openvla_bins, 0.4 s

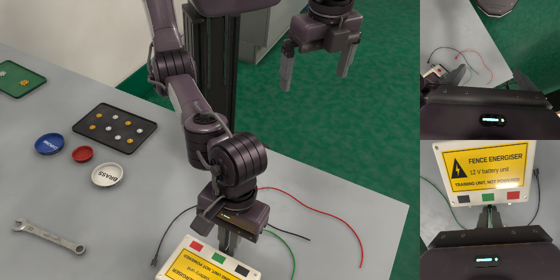R 33 190 695, -4 78 63, -86 -34 37, 8. L 192 -117 716, 0 72 70, 94 -25 25, 110. Camera 1476, 0 -72 -70

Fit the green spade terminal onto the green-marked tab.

126 130 125 128 128 128 47 128 128 128 128 128 128 255
